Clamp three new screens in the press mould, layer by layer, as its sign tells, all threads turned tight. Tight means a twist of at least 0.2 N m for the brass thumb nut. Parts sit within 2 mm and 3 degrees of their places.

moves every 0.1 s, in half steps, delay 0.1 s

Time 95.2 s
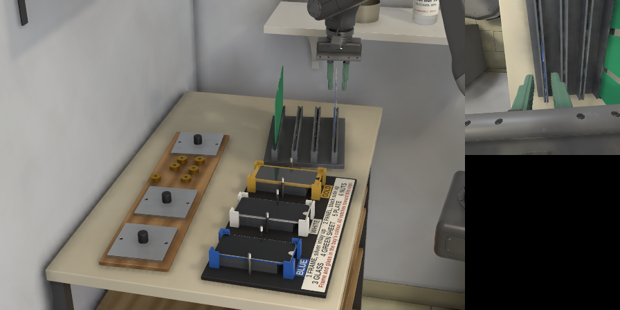C528 R565695715500600500401500513024e602580651

hold
R500498497
R500498497500500500476
hold
hold
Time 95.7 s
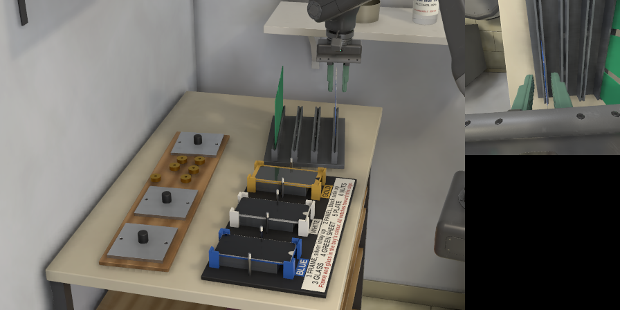C528 R565695715500600500401500513024e601580652

hold
hold
hold
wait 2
R502484499
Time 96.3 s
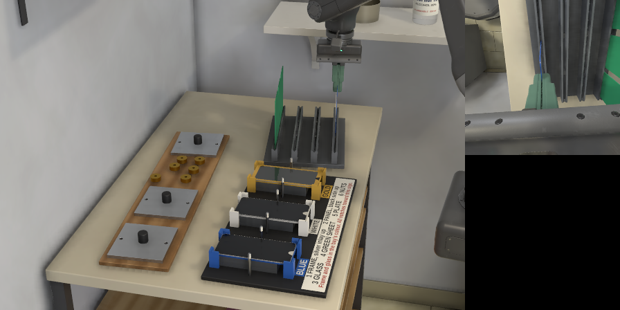C528 R565695715500600500401500513000e601580652

R502468499
R502444496
R499426490
R498420476
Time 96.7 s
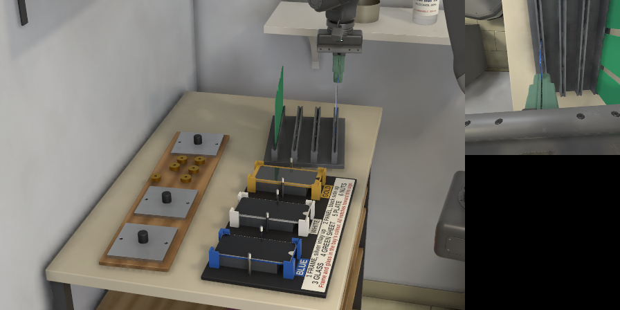C528 R565687715500600500401500513000e604578649

R497426456
R493442433
R490456414
R487466404501500502500
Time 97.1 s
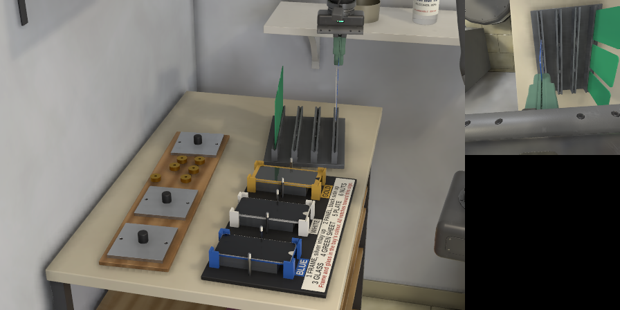C528 R563673704500600500401500513000e610572639

R484474401503502503500
R480488402502502509500
R473502403503502513500
R468514404506504519500
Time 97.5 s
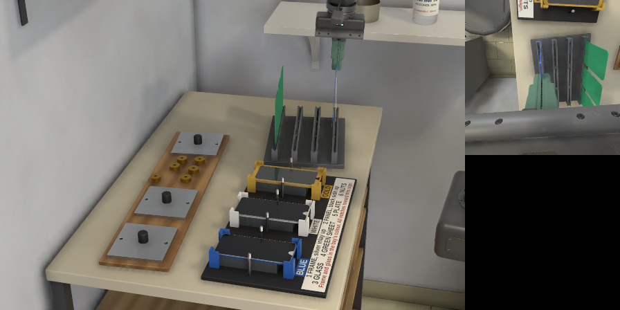C528 R559669683495600502401495514000e618567625

R464520402505504522500
R466524401504502523500
R464526402502502524500
R464526402501502526500
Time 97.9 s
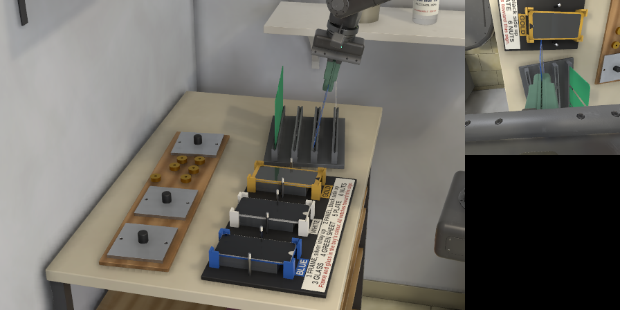C528 R551673661480598506403479515000e626565615

R463526400499500527500
R461526402496498527500
R461526402494496526500
R460526400491496526500
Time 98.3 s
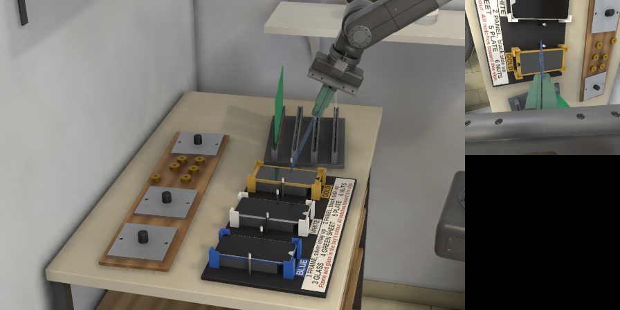C528 R543679640462592506409461516000e630564611

R460528400488494526500
R460528400488490526500
R460528403491486526500
R463526410497478524500
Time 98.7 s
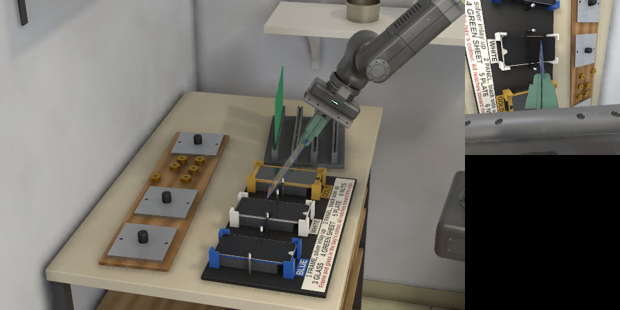C528 R535685618445583496417446514000e625564609

R468524419501474523500
R470520428504476523500
R473518431505480522500
R476516434505490522500
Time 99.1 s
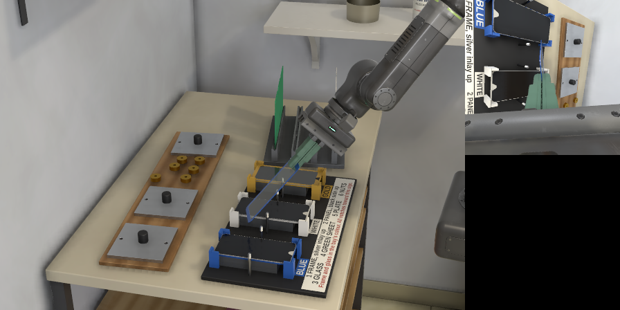C528 R528690601433573486426432500000e614567604

R478516440502502521500
R480514449501516520500
R482512455500524516500
R484510456502528512500
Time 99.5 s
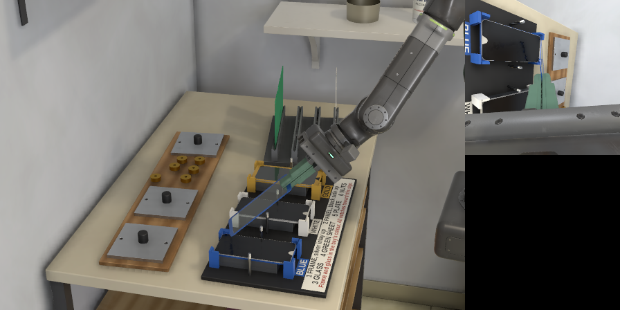C528 R523694589422562492438422501000e605570596

R485510458504532507500
R489508462505532503500
R493506467507528499500
R495506475506522498500
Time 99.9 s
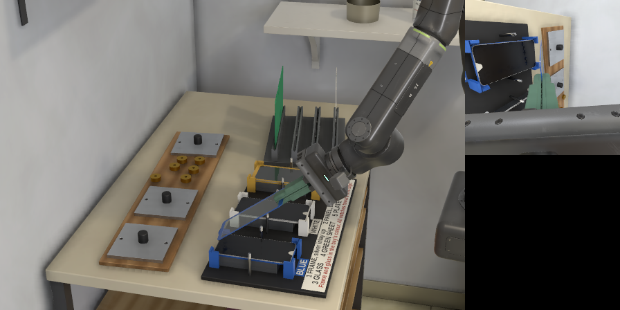C528 R520696580420558513443419512000e600574587

R497504484502514499500
hold
hold
hold
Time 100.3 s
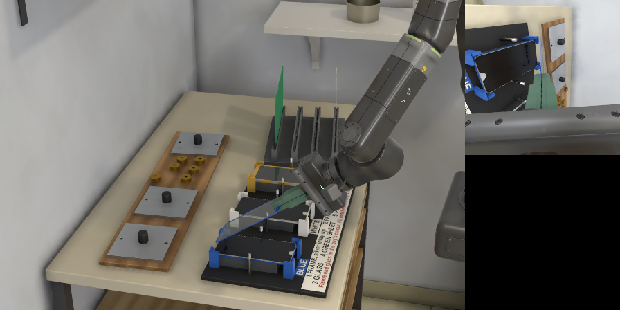C528 R519697577422558521444419515000e598576583

hold
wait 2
R503498503
R502498506
hold
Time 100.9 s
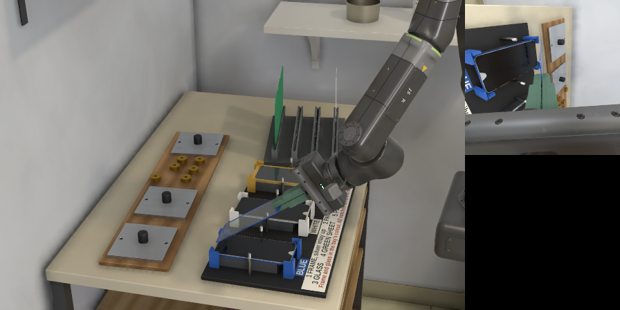C528 R519697577422559521443419515000e598576584

hold
hold
R498514501
R496528501
R496528501
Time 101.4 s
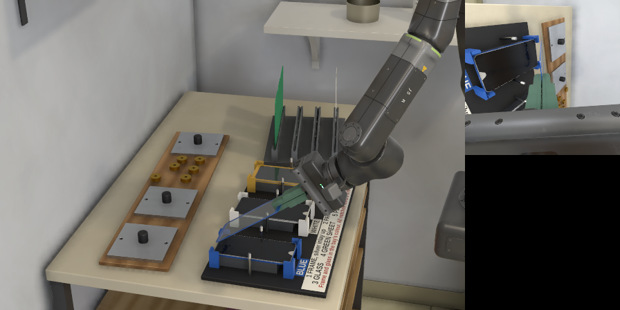C528 R519698577422559521443419515000e597576583

R498518501500500500520
R503508503
hold
R501498502
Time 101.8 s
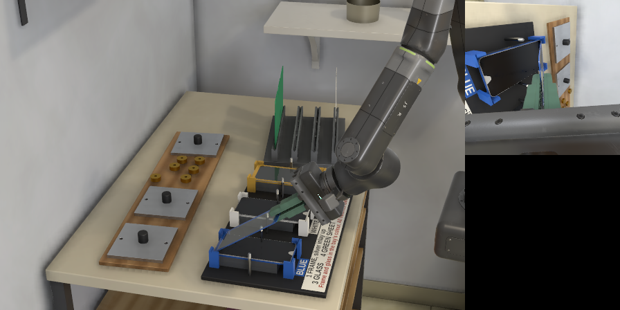C528 R518703577422559521443419515014e593579580

R501502502
R507516499
R516532497
R523548496
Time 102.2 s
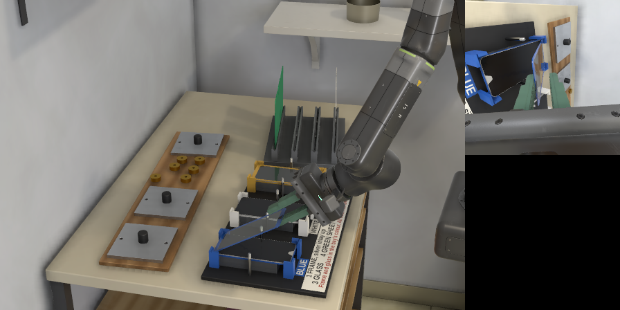C528 R519704577422559521443419515020e592580579

R525554495
R523548496
R520538496
R517528499
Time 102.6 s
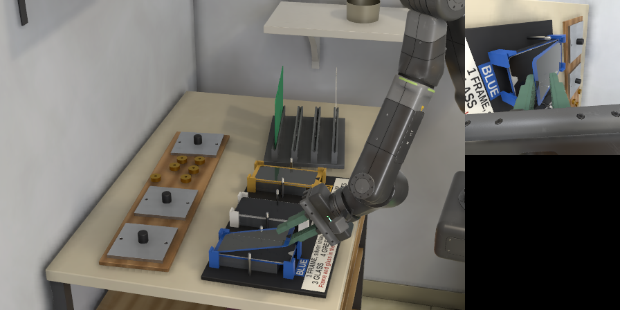C528 R523715576422559521443419515020e585587570

R516518497
R516510497
R516506497
R514504498
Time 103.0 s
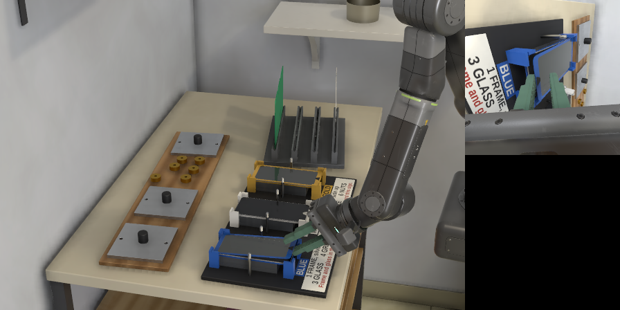C528 R526720575422559521443419515020e583591565

R513500500
R507498499
R503498500
hold
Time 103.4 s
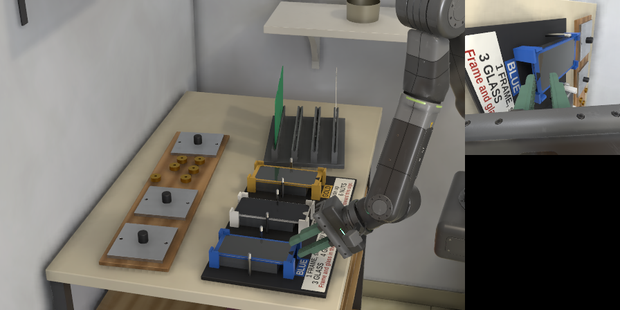C528 R529720574422559521443419515020e584592563

hold
R504486502
R507472502500500500504
R512456511499498498500
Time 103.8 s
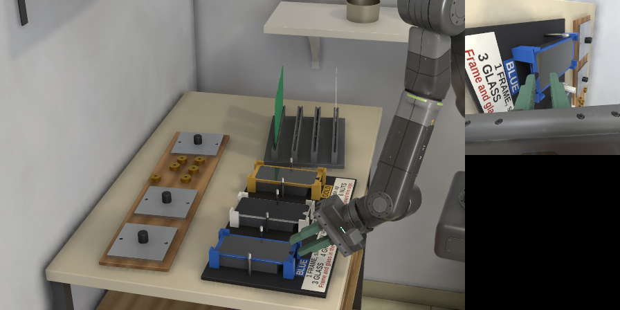C528 R529718574422559521443419515020e585591564

R515448527495494497500
R517452551490488495500
R520464573488484492500
R522474588487482488500
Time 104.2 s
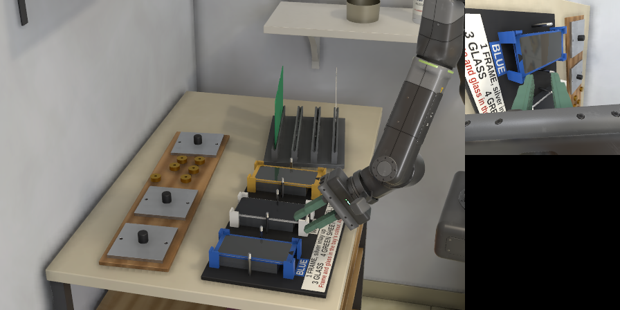C528 R532708582423562513440422515024e593580576

R525480597490480485500
R526482601494482484500
R524482603499486483500
R524482603504490481500
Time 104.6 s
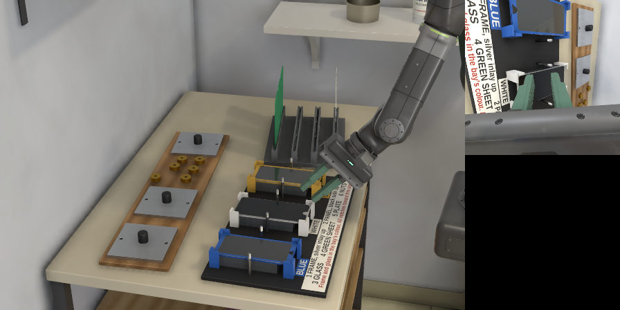C528 R537704603430571498429430512024e600572595

R525482604508496478500
R525482607507504481500
R523482611509512482500
R523482611509516482500
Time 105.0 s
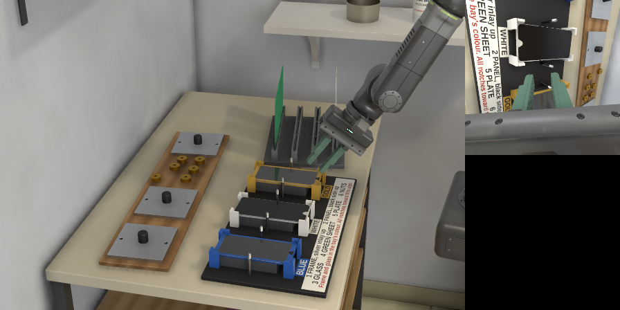C528 R543700626442581501419442509024e610568608

R522482613507516481500
R523482614507514481500
R523482614507510481500
R521480611506508479500
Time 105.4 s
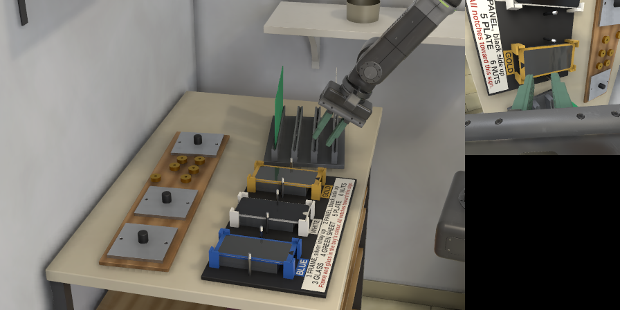C528 R549696650455589510413454515024e616566615

R519482609504506481500
R520482607502502480500
R521482605499500480500
R520484604497500481500
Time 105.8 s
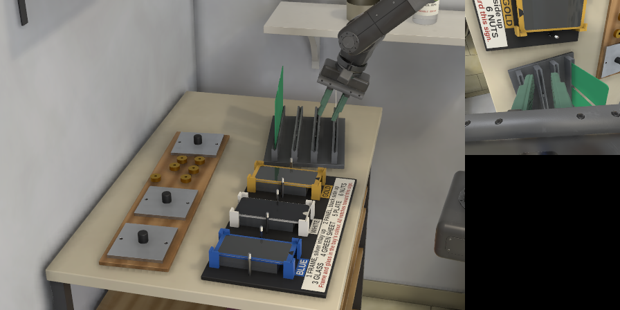C528 R554692674469594513407467518024e616567622

R518484605497498484500
R517484604496496485500
R520484604494496484500
R521484603494496484500
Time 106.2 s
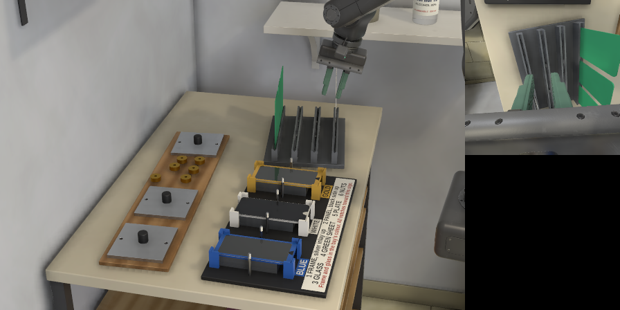C528 R559689697481598509404480518024e612570633

R521484603494496487500
R523484601494496487500
R524484600496496485500
R522484594497496487500
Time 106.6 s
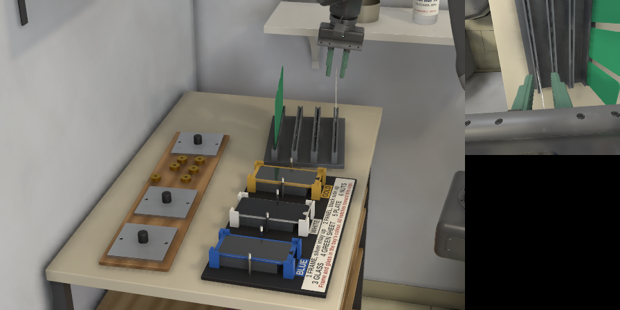C528 R564685719492600503402492515024e607576647

R519486584497496490500
R515490561496498493500
R511492538498498494500
R504494515
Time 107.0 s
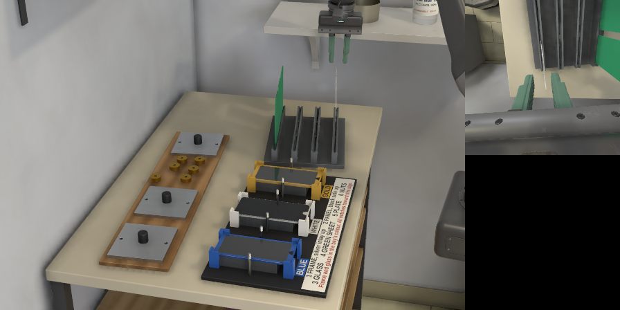C528 R567683736499600499401499513024e603583660

hold
hold
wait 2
R502498496
R500498494
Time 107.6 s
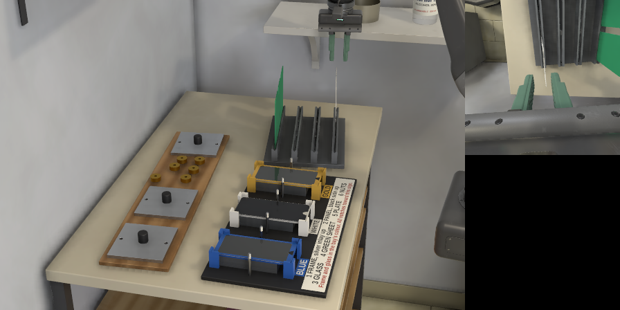C528 R568683737500600500401500513024e603584661

hold
hold
R502498496
hold
R502506496
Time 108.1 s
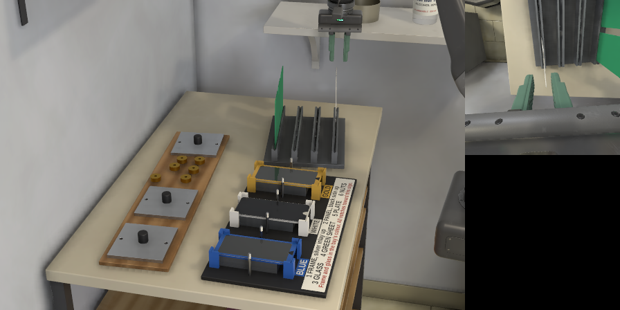C528 R568683737500600500401500513024e603584661

R500522497
R500538497
R502546499
R503544497
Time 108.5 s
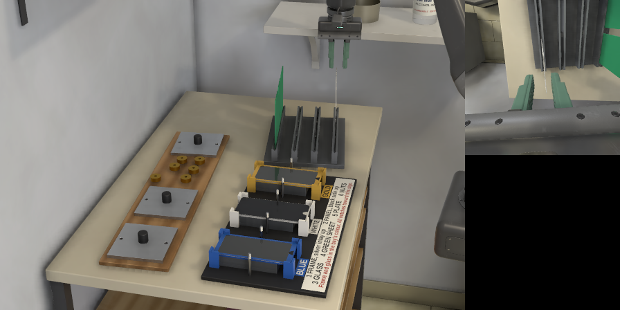C528 R568689737500600499401500513024e602586662

R502532496
R500516497
hold
hold
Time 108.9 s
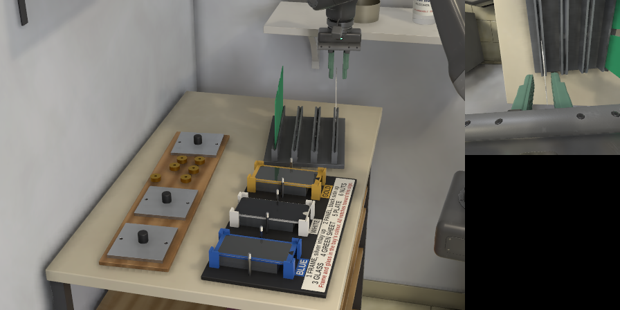C528 R568695737500600500401500513024e600588665

R502498499500500500476
hold
R502498496
hold
hold
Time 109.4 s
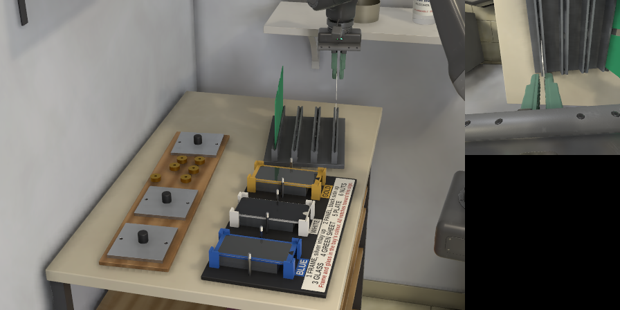C528 R568696737500600499401500513000e600588665

hold
R502484499
R502466499
R500440497
